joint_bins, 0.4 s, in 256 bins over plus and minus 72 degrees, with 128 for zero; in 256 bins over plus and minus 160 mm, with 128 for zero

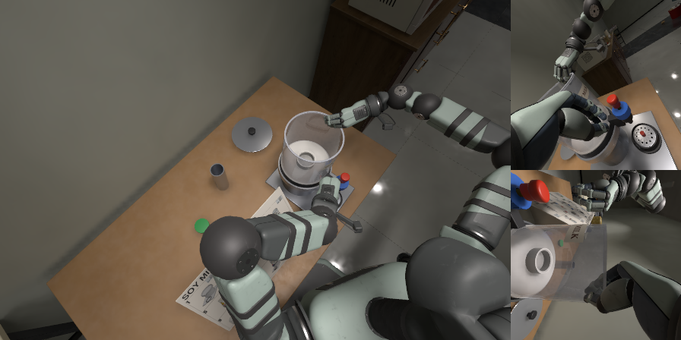R joints 129 57 45 93 2 -49 -130, 548 -184 323, 53 44 -72, -34 89 29, 0, tips 12 31 104, 17 39 104, 3 44 105, -11 49 102. L joints 145 6 66 135 34 22 11, 348 -100 278, 6 -30 -95, -82 52 -22, 3, tips 13 -31 105, 20 -46 106, 5 -48 105, -8 -34 55. Torso joints 694. Base. Camera 183 192 1030, 39 -12 -91, -36 -93 -3

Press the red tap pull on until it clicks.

128 128 128 128 128 128 128 0 128 128 128 128 128 128 128 128 128 128 128 128 126 131 126 128 120 133 95 1 129 122 127 127 131 127 128 131 127 128 128 128 128 128 128 128
